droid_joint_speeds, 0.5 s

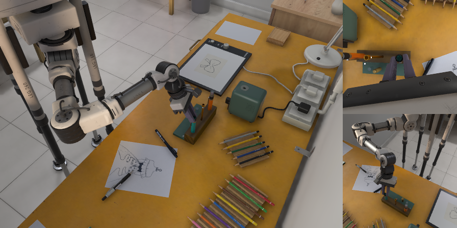R joints 28 91 -83 118 71 -82 -120, 692 275 980, 39 25 -89, 52 -85 -1, 17. Torso joints 647. Base. Camera 1197 -262 1825, -50 43 -75, 64 77 1

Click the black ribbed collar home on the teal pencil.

[0.00, 0.01, 0.02, 0.00, 0.02, -0.01, 0.00, 0.76, 0.000, 0.000, 0.000, 0.000]
